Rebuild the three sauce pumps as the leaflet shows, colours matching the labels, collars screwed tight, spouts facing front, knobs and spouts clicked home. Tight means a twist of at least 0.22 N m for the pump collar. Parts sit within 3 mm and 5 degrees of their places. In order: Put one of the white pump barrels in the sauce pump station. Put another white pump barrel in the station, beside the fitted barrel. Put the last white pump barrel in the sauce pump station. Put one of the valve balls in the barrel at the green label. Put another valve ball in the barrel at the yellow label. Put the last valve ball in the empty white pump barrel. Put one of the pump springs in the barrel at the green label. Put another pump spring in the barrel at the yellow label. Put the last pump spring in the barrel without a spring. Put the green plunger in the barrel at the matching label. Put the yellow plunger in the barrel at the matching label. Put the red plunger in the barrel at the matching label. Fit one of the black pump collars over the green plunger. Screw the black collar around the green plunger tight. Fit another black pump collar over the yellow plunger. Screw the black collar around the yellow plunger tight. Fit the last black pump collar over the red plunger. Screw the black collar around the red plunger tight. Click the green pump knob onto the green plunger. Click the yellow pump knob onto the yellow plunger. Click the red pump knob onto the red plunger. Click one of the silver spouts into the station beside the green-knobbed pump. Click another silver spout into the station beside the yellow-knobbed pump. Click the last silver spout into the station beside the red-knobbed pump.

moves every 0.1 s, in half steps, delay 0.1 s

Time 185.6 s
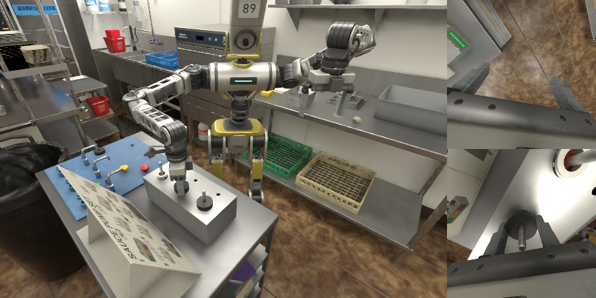C533 R462631392500600500496500600050e416576448 L573570409500600500600500505110e617526465

R500500500500602500500
R500500500500564500500
R500500500500524500500
hold
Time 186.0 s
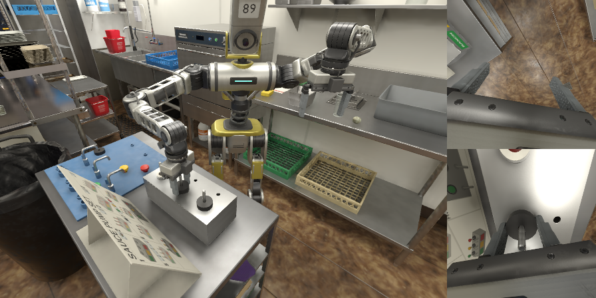C533 R462631392500600500552500586050e416578448 L573570409500600500600500505110e617526465

hold
R500500500500480500511
R500500500500458500500
R500500500500430500500
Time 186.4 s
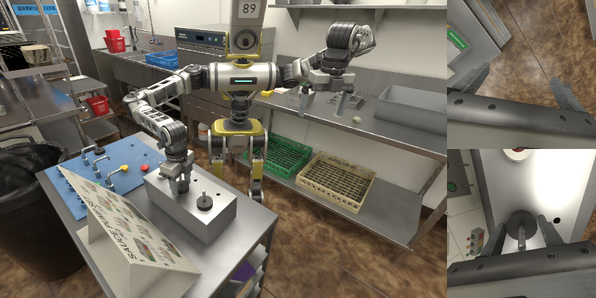C533 R462631392500600500544500590061e416578448 L573570409500600500600500505110e617526465

R500498500500408500500
R500498500500396500500
R500500500500394500500
R500502500500396500500e498490500
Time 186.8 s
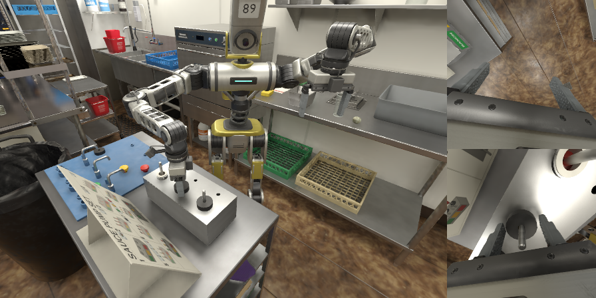C533 R462631392500600500478500598061e416577448 L573570409500600500600500505110e617526465

R500500500500396500500
R500500500500394500500
R500500500498394500500
R500500500498396500500
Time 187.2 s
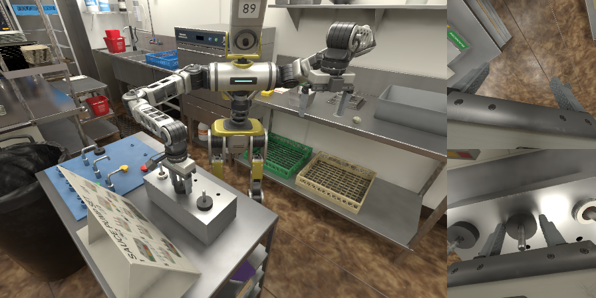C533 R462631392500600500416500554061e416576448 L573570409500600500600500505110e617526465

R500500500500396500500
R500500500502394500500
R500500500500394500500
R500500500500396500500
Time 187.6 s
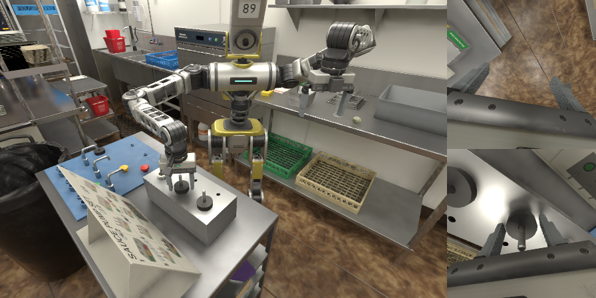C533 R462631392500600500402500480061e416575448 L573570409500600500600500505110e617526465

R500500500500396500500
R500500500500394500500
R500500500500394500500
R500500500500396500500
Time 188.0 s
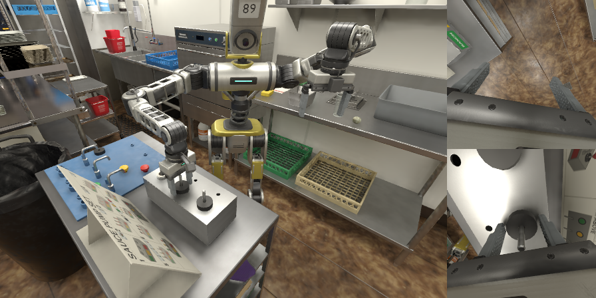C533 R462631392500600500444500417061e416575448 L573570409500600500600500505110e617526465

R500500500500396500500e498488500
R500500500500396500500
R500498500500394500500
R500500500500394500500
